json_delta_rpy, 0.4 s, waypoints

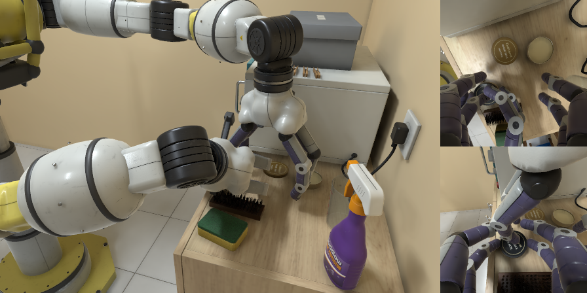R 870 133 44, -3 81 -59, 100 3 0, 37, tips 29 -34 231, 29 29 230, -29 47 234, -29 -47 234. L 953 141 50, 6 4 -100, 98 -18 5, 139, tips 29 83 235, 29 -82 235, -29 -75 233, -29 82 235. Camera 1096 -485 501, -36 78 -51, 91 42 1

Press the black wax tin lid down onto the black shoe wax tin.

{"right": {"position": {"x": 2.1, "y": 1.9, "z": 0.0}, "rotation": {"roll": 0.2, "pitch": 0.0, "yaw": 0.1}, "grip": 0.20, "thumb": {"thumb_x": 0.0, "thumb_y": -0.4, "thumb_z": -0.2}, "index": {"index_x": 0.0, "index_y": 2.0, "index_z": 0.0}, "middle": {"middle_x": 0.0, "middle_y": -16.2, "middle_z": -4.1}, "ring": {"ring_x": 0.0, "ring_y": 16.9, "ring_z": -4.0}}, "left": {"position": {"x": 8.6, "y": 4.8, "z": -12.8}, "rotation": {"roll": 2.2, "pitch": -6.1, "yaw": 2.3}, "thumb": {"thumb_x": 0.0, "thumb_y": -0.1, "thumb_z": 0.0}, "index": {"index_x": 0.0, "index_y": -0.3, "index_z": 0.0}, "middle": {"middle_x": 0.0, "middle_y": -20.5, "middle_z": 3.9}, "ring": {"ring_x": 0.0, "ring_y": 0.3, "ring_z": 0.0}}}
